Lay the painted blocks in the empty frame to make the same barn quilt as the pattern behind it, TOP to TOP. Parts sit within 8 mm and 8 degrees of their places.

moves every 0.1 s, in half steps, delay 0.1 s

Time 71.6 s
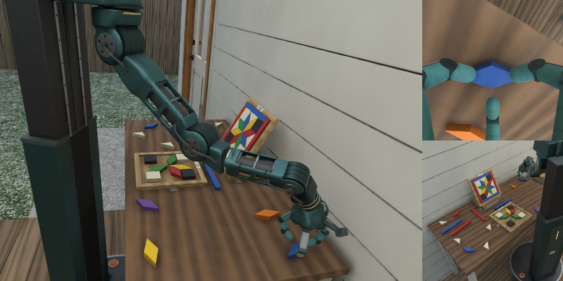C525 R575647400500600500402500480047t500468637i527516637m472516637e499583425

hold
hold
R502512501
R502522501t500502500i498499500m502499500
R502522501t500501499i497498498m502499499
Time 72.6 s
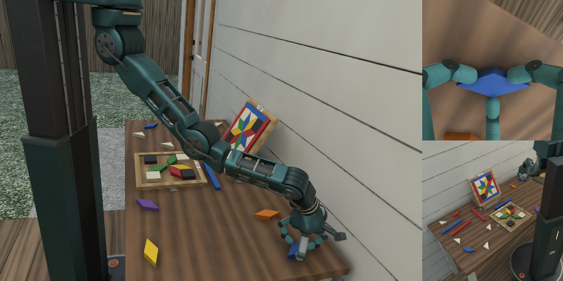C525 R576651400500600500402500480042t500471636i525514636m475515637e500582425

Rt500505500
Rt500500499i499499499m502499499
Rt500500499i496497498m505497498
Rt500500499
hold
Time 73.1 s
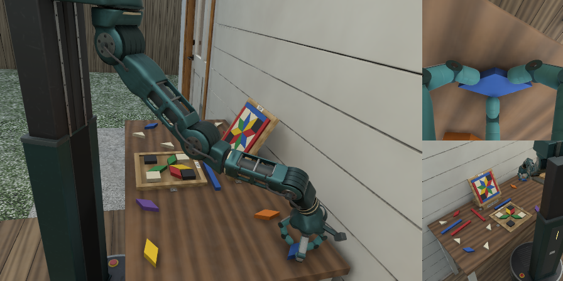C525 R576651400500600500402500480039t500474636i525514636m475514636e500582425

hold
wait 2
R500486500
R499470502
R492454514500498500500
R480446530500494500500
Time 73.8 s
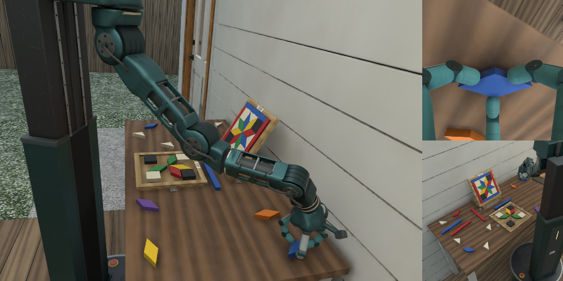C525 R576648400500600500402500480039t500474636i525514636m475514637e499583425

R462452559500488500500
R445464584499484502500
R436478599499482502500
R434484603501480503500
R434494603502476501500
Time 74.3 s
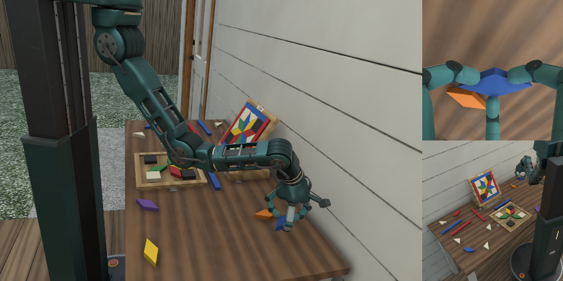C525 R565637417501600499405500470039t500474636i525514636m475514637e488596434

R436502599502476501500
R439510594501476503500
R446514587501478503500
R462512563502484501500
R475508539502490501500
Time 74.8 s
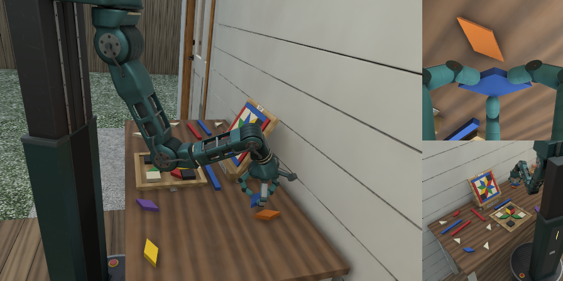C525 R549638442500600499413500451039t500474636i525514636m475514637e474606446

R490504517502494501500
hold
hold
hold
hold
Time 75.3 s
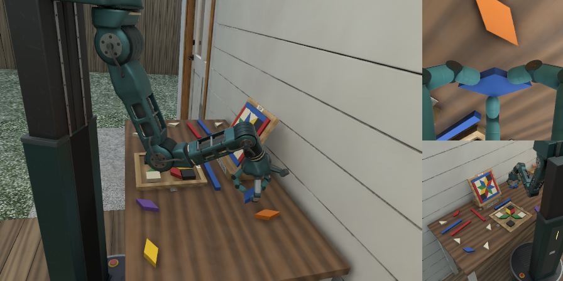C525 R546639447500600500416500446039t500474636i525514636m475514637e471607448

B498500494
B493500484
B488500470
R497498498 B483501458
R495498497 B479501447
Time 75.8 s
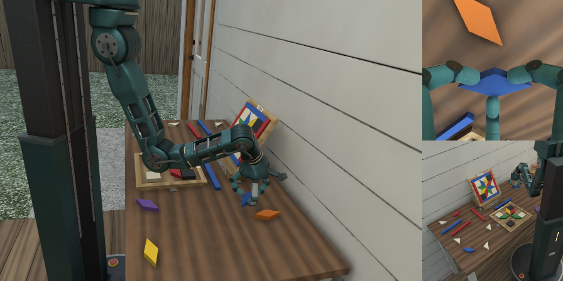C525 R541639438499600500412500453039t500474636i525514636m475514637e466607444

B474501439
B471502433
B469502425
R498498499 B468502422
B467503420
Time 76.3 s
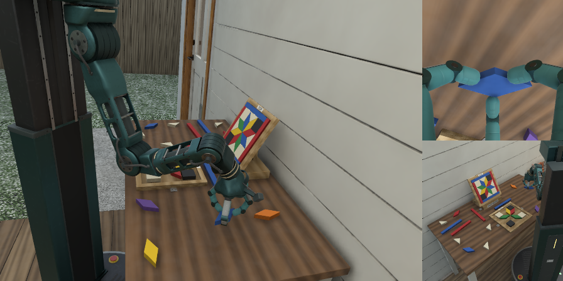C525 R521639415500600500404500473039t500474636i525514636m475514637e452607438

B467503419
B467503422
Rm504497497 B469502427
B471502431
B474502438
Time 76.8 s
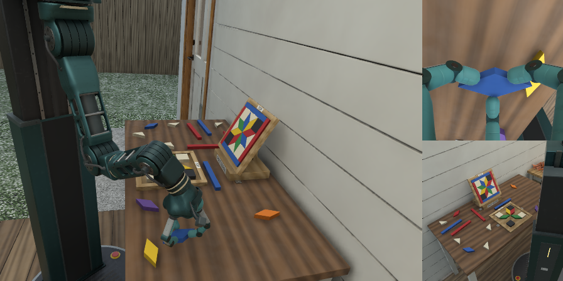C525 R489639392500600500400500502039t500474636i525514636m475514636e429607434

B478501447
B482501458
R503502502 B487501467
B491501478
B495501491
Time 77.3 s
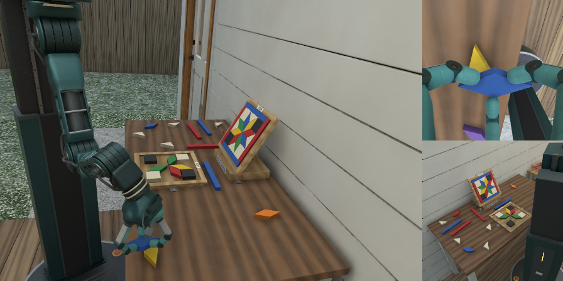C525 R467639384500600500402500519039t500474636i525514636m475514636e413607435

R503500499 B489501499
B476500502
B462500504
Rm504497498 B457500505
B462500504
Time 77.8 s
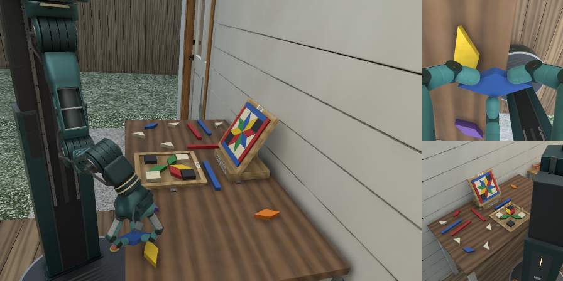C525 R461639392499600501402499519039t500474636i525514636m475514636e408607442

B477500504
hold
hold
hold
hold
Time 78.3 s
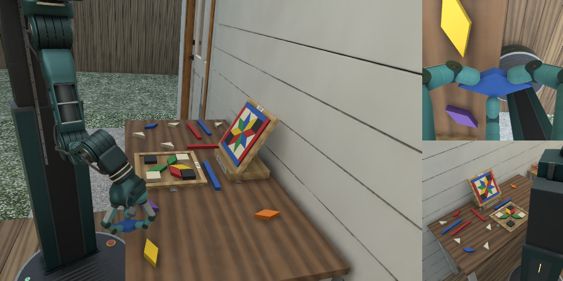C525 R457640399499600501402499518039t500474636i525514636m475514636e402607451

hold
hold
hold
hold
hold
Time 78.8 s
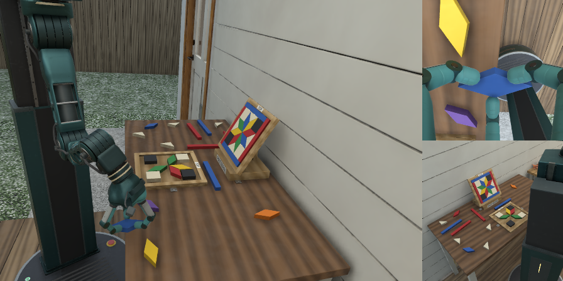C525 R456639400500600500402500518039t500474636i525514636m475514636e401607451

hold
R501496519500496500500
R506496542500488500500
R513494581500476500500
R519490612500468500500
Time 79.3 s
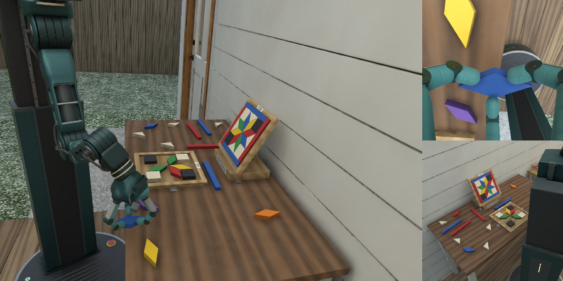C525 R456638405500600500401500512039t500474636i525514636m475514636e401608453

R518492630500460500500
R519494633500458500500
R519498633500454500500
R520502631502452501500
R520506631503452499500
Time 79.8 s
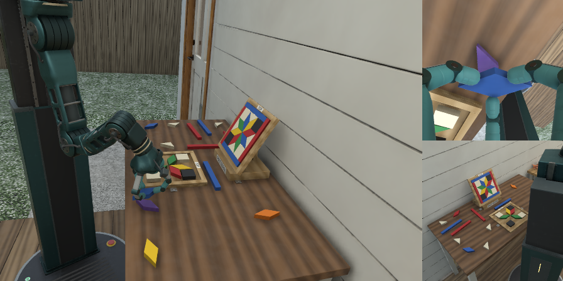C525 R462637439500600499403499475039t500474636i525514636m475514636e397611466

R521510632503450499500
R521514632503450499500
R521518629502450501500
R519520624502452501500
R518520609503458499500
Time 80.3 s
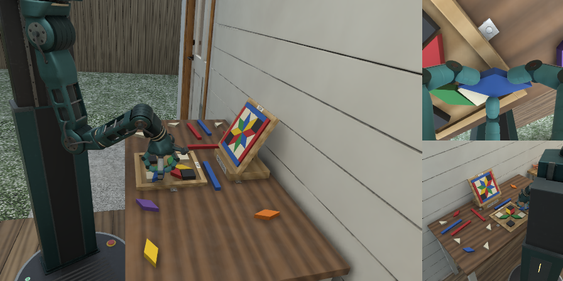C525 R467640473499600499424499436039t500474636i525514636m475514636e396612473

R514514580501470498500
R509508549501482498500i495498498
R505504524i495498498
Ri495498498
R500500500502500501500i495498498
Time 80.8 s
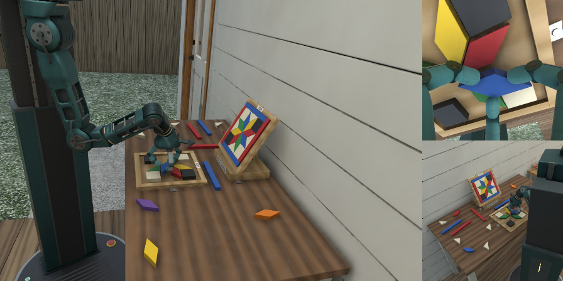C525 R469643488500600499438499422039t500474636i525514636m475514636e398612476

Ri495498498
Ri495498498
R501500498i495498498
R502502497i495498498
R504506498501500498500i495498498
R503514499i495498498
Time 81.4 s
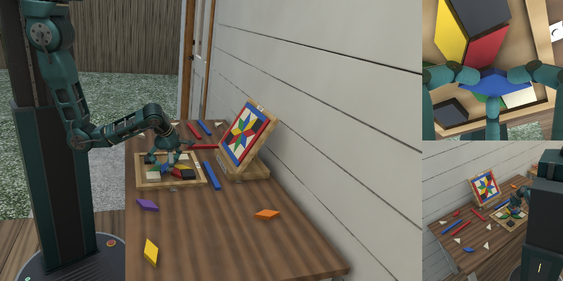C525 R470643488500600500438500422039t500474636i525514636m475514636e398612476

R500520500i497499499m503498499
R498520499i499500500m501499500
R500514500t500499500i501500500m499500500
R500508500t500498500i501501500m499501500
Rt500497500i502501500m498501500
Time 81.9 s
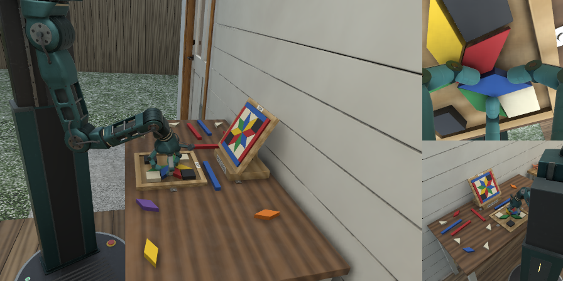C525 R470647488501600500438500422039t500474636i525514637m475514636e396612476

Rt500497500i502501500m497502500
R500500500i502501500m497502501
hold
Rm497501501
R499498497
R501484482500504500500
R501470462500508500500
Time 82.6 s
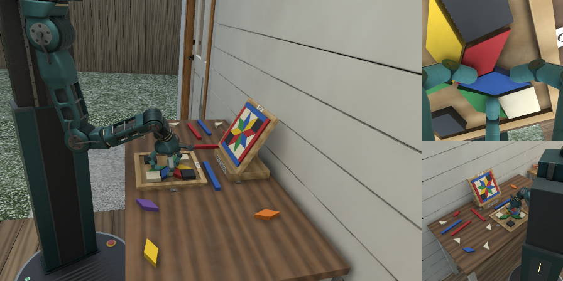C525 R470647488500600500438500422046t500470636i527516637m472516636e396612476

R503470426500514500500t500499501m501499500
R504480392500520500500
R502488375500524500500t500498501
R503492373499526502500
R505494374499524502500
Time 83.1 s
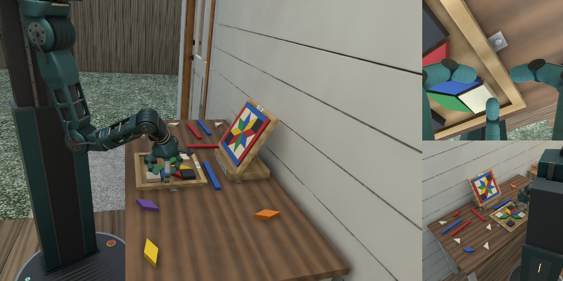C525 R470642467501600501427501431046t500469636i527516637m472516636e399611471

R503498373497522501500
R502500375497520501500
R502502375498518499500
R504506376498516499500
R504510376500514500500
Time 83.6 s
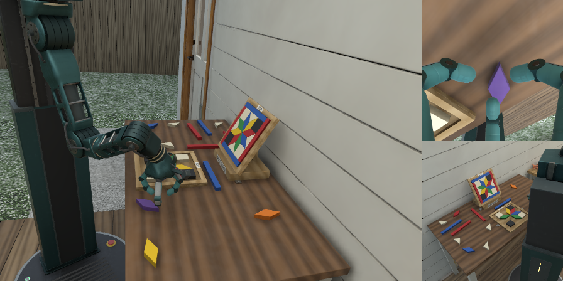C525 R471641433500600500415501447047t500468637i527516637m473516636e406608459

R505512374499514502500
R504514376497512501500
R504514385498508499500
R501514397498506499500
R501510425
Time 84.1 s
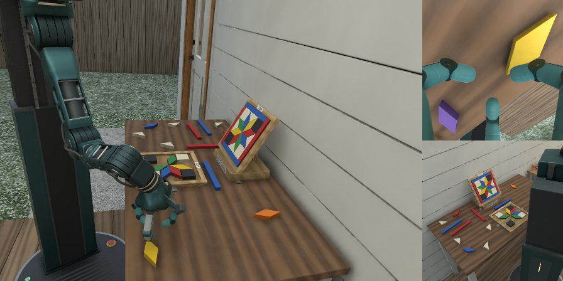C525 R472645401500600501410500457047t500468637i527516637m473516636e413599442

R501506454498502499500
R502502480
hold
R500500500
hold
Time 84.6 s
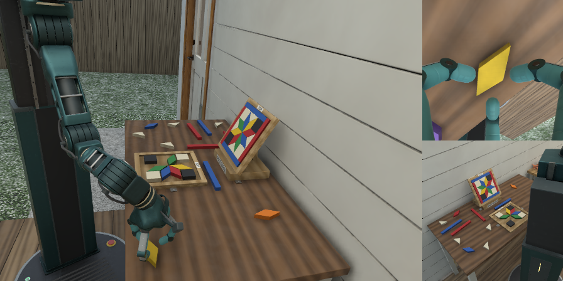C525 R472646390500600500409501459047t500468637i527516637m473516636e415594434

R500502500
R500512500
R498524499499500502500t500502500i498499500m502499500
R498524499t500501500i497499499m502499499
R500516500t500502499i496498498m504498498
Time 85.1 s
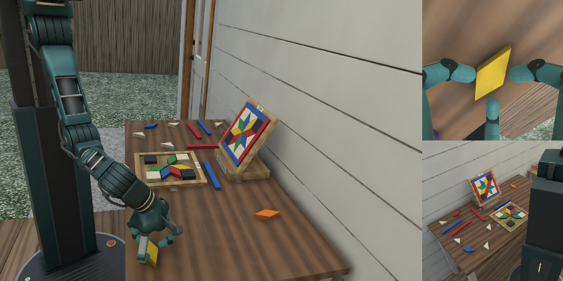C525 R472650390500600500409500459044t500470637i526515636m474515636e415594434

Rt500501500i499500500m501500500
R500502500
hold
Rt500505500i496498501m504498501
Ri496498500
Rt500502500i498499500m501499500
Rt500501499i497498498m503499498
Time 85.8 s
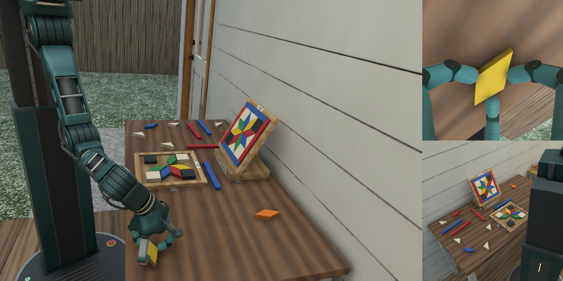C525 R472651390500600500409500459039t500472637i524514637m476514637e415594434

Rt500502498i496498497m504498497
hold
Rt500503498m503498498
Rt500503499
hold
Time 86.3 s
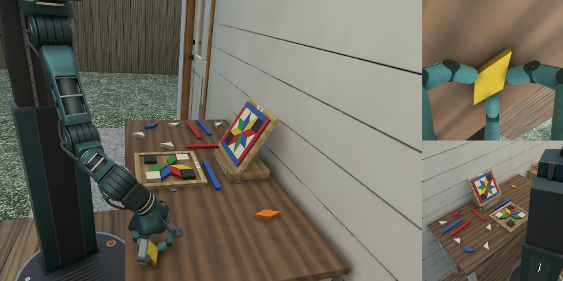C525 R472651390500600500409500459038t500471636i523513636m477514636e415594434

hold
R500488500
R500472504
R499456518500502500500i498498499m502498499
R497450542500504500500
R493462581500504500500
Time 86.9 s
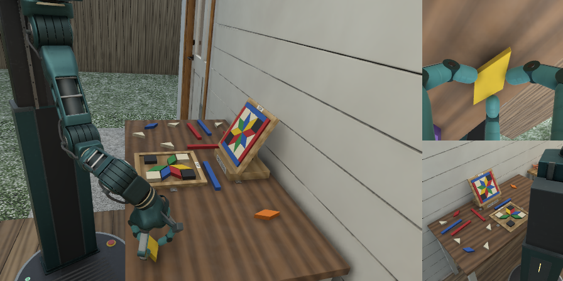C525 R472645391500600500409500459038t500471637i523513636m477513636e415595435

R491478617500504500500
R487490635502504501500
R489492636i499498499m501498499
R487492635i499498499m501498499
R488494634500498500500t500504498i499498499m501498499
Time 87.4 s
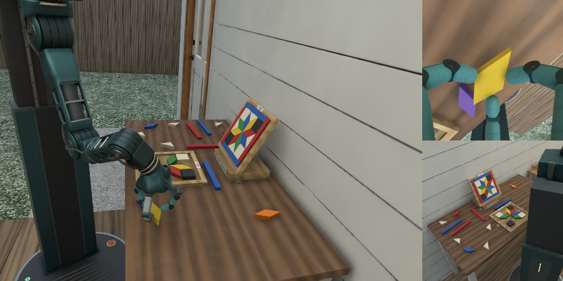C525 R470639420500600499407500462038t500471637i523513636m477513636e407606454

R488498634500496500500i499498499m501498499
R489500636502492501500i499498499m501498499
R487502635502490501500i499498499m501498499
R488504634502488501500i499498499m501498499
R489508632503486499500i499498499m501498499
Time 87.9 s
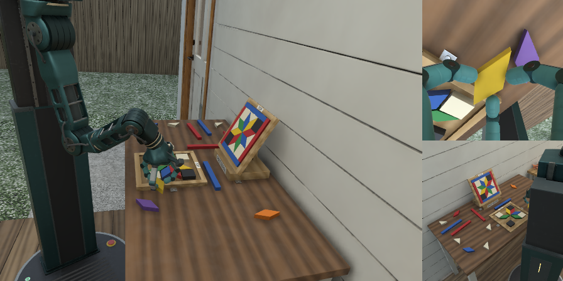C525 R466639455500600499409499458038t500471637i523513636m477513636e397612470

R488510634503484499500i499498500m501498499
R488512634500484500500i499498500m501497499
R489512632500484500500i500498500m501497499
R490512626503484499500i500498499m501497499
R491512612503486499500i500498499m501497499
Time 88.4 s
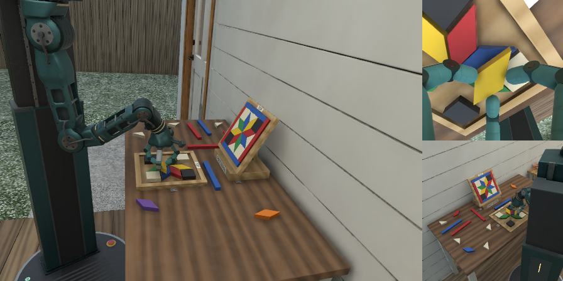C525 R463641493500600498417499444038t500471637i523513636m477513636e390613478

R493510581503490499500i500498499m501497499
R495506550i500498499m501497499
R499502522502498501500i500498499m501497499
Ri500498500m501497499
R500500500i500498500m501497499
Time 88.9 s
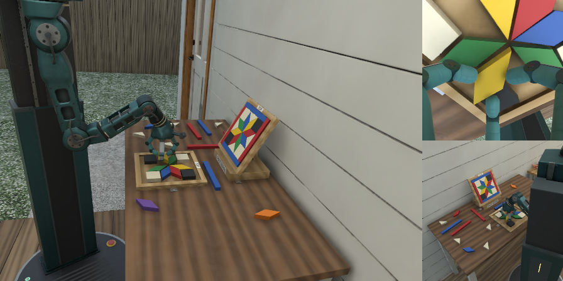C525 R462643509500600499420499439038t500471637i523513636m477514636e391613479

Ri500498500m501497499
R500500500i499498499m501497499
R500500500501500498500i499498499m501497499
R498504499i499498499m501497499
R498512499i499498499m501497499
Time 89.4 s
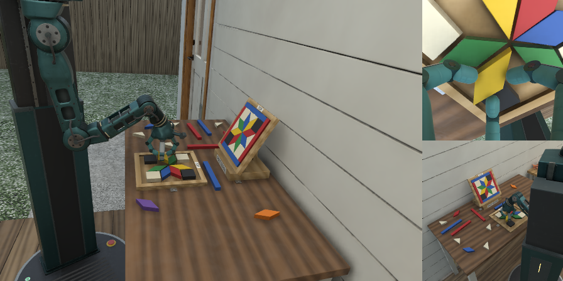C525 R462643509500600500420500439039t500471637i523513636m476514636e391613479

R498520499t500503498i499498499m501498499
R498520499t500501500i500499500m500499500
R500514500t500499500i501500500m499500500
R500508500t500498500i501501500m499501500
Rt500497500i502501500m498501500
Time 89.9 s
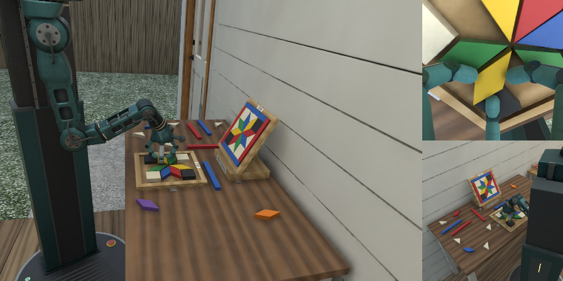C525 R462647509500600500420500439039t500471637i523513636m476514636e389613479

Rt500496500i503502500m497502500
hold
Rm497502501
Rt500498501
R500498504500498500500
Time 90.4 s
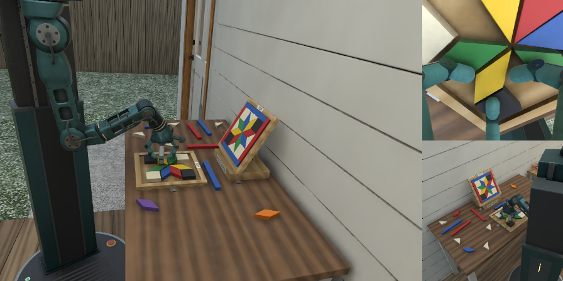C525 R462648509500600500420500439046t500468636i527515636m474515636e389613479

R495484518500494500500m498501501
R489470540500488500500
R478470575500476500500t500501500m500500499
R468482608500466500500t500502500m501500500
R463488626500462500500
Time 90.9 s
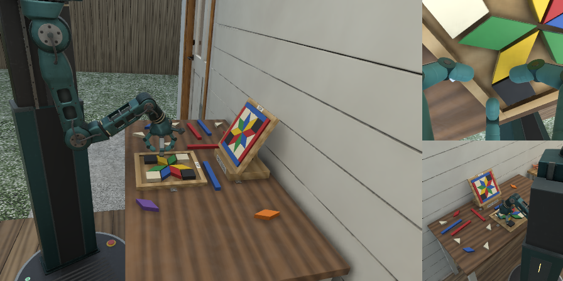C525 R458643520501600500429500430047t500467637i527515636m472516636e391613481

R462492628500464500500
R463494626502466501500
R463496626502468501500
R462500628502470501500
R462504628502472501500
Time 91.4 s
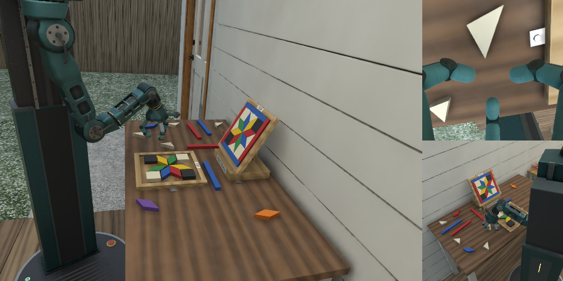C525 R449641554501600499454500411046t500468637i527515636m473516637e398610493

R462506628502476501500
R462508628502478501500
R463512626502478501500
R464514624503480499500
R467516619503484499500
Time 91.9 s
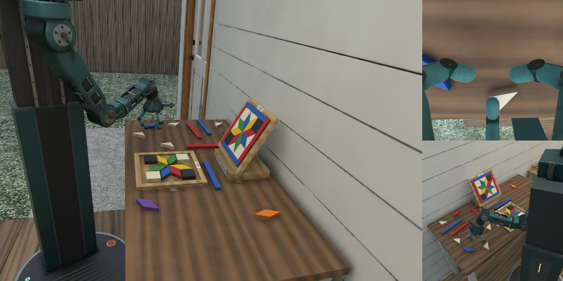C525 R439643587500600499474499403046t500468637i527515636m473516637e403603512

R469516607503486499500
R479512578502490501500
R487506548502494501500
R495502520
hold
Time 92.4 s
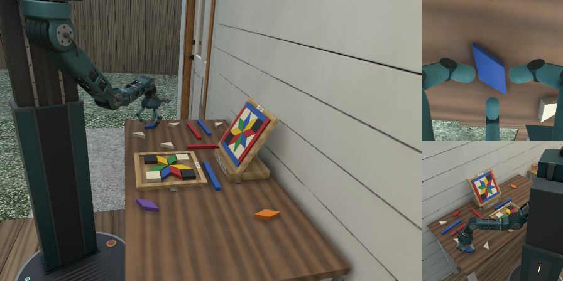C525 R432646608500600499484499401046t500468637i527515636m473516637e404591529

R503500499
hold
R500504500
R500512500
R499522502t500502500i499499500m502499500
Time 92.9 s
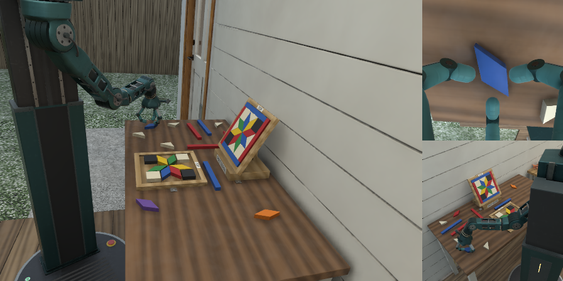C525 R432647608500600500483500401046t500468637i527515636m473516637e404591530

R502522501t500501500i498499499m502499499
R500516500t500502499i496498498m504498498
R500508500i499500500m501500500
Rt500501500
hold
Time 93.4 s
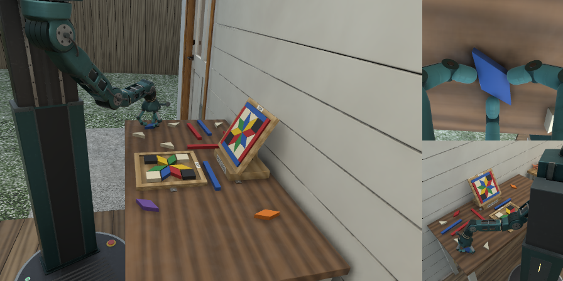C525 R432651608500600500483500401041t500470636i525514636m475514636e404591530

Rt500503500m502499500
Rt500505500m504498500
Rt500505500
Rt500499500m501499500
Rt500500499i496498499m502499499
Rt500501498i495497498m502499498
Ri496498498m503498498
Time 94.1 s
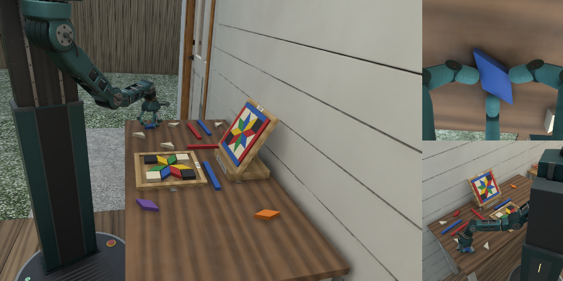C525 R432651608500600500483500401039t500473637i526515636m477513637e404591530

hold
hold
R500486500
R502472497
R509456484
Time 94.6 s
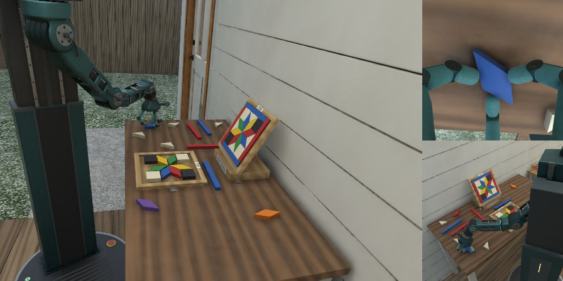C525 R432650608500600500484500401038t500473636i525515636m478513636e404591530

R520450461500498500500
R536460424
R553476392500500500500
R561488373500502500500
R563492370499504502500
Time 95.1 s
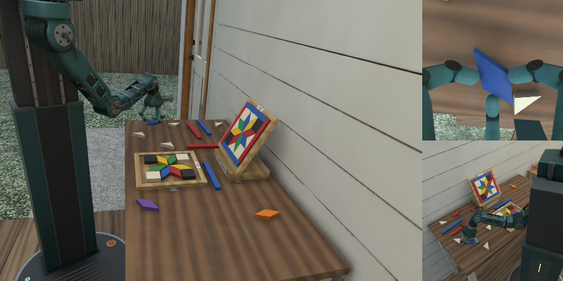C525 R439640594501600501484501401038t500473636i525515636m478513636e405598520

R563494370499506502500
R562496372497508501500
R562500372498508499500
R563502373498510499500
R564506371497512501500
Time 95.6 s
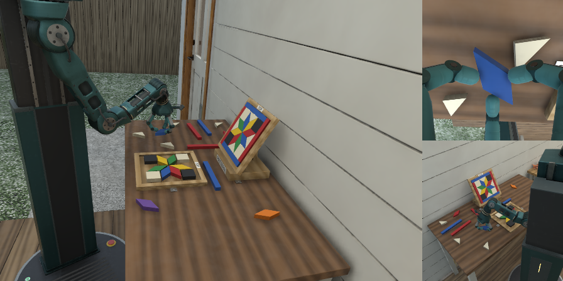C525 R455638560500600501479501402038t500473636i525515636m478513636e407606500

R563508373497514501500
R562512372500516500500
R560514375500516500500
R556514382498514499500
R552514396498514499500
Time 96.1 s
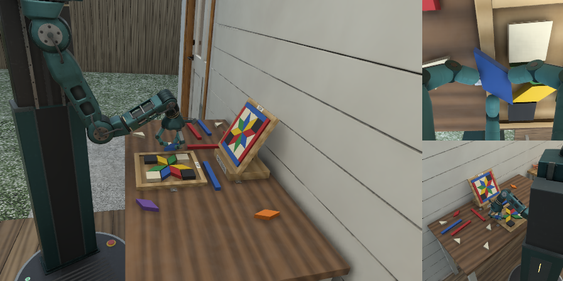C525 R472641527500600501466501406038t500473636i525515636m478513636e409608487

R539510423497510501500
R523506451497506501500
R510502478
hold
Rt500501500
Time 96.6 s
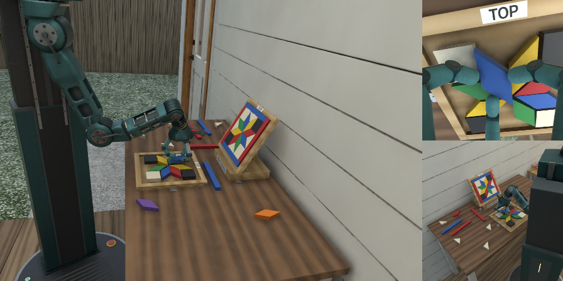C525 R480643509500600500459500409038t500473636i525515636m478513636e412608482

hold
hold
R501502503
R501506503
R499516502
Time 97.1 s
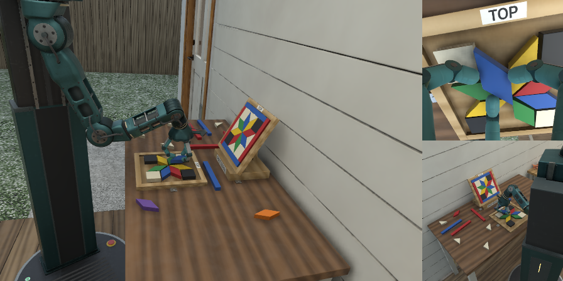C525 R480643509500600500459500409038t500473636i525515636m478513636e412608482

R497524501i497498499m502499499
R498520499i499499500m501500500
R500512500t500499500i501500500m499500500
Rt500498500i501501500m499501500
Rt500497500i502501500m498501500
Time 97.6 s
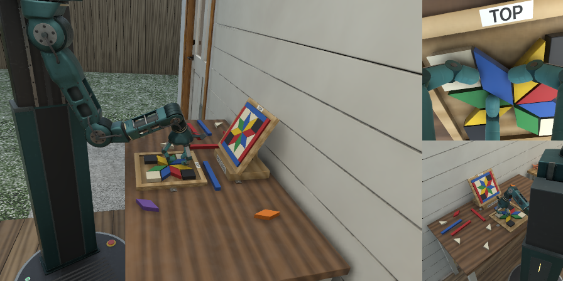C525 R480647509500600500459500409038t500473636i526515636m478513636e411608482

Rt500497500i503502502m497502500
Ri501501500
hold
hold
R493482517500488500500t500504500i498499500m502499500
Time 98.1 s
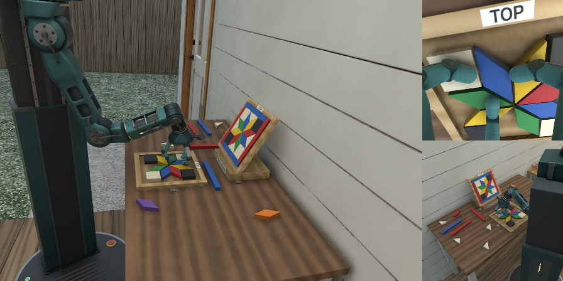C525 R480647509500600500459500409044t500470636i527516636m475515636e411608482

R485466538500472500500i496498500m503498500
R471464575500444500500
R460478606500420500500t500499500i499500500m501500500
R455494624500408500500t500502500i497499499m503498499
R454506626500408500500t500499500i499500500m501500500
